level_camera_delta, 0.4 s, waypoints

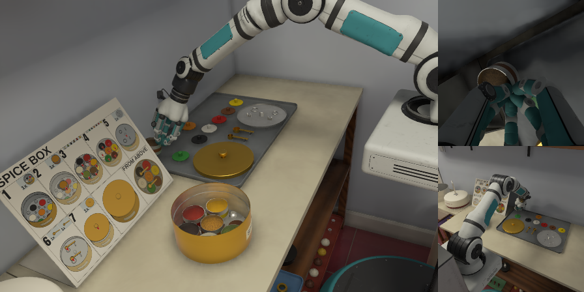R -244 639 1078, -48 87 -15, 85 41 -33, 4, tips 0 -9 147, 14 -3 145, 4 5 146, -8 11 145, -10 -3 148. Base. Camera 708, -5 53 85, 100 9 0

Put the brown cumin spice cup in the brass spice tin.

R526433486500479498496t500509495i493500496m494492494r504494496l512504492 B500500500
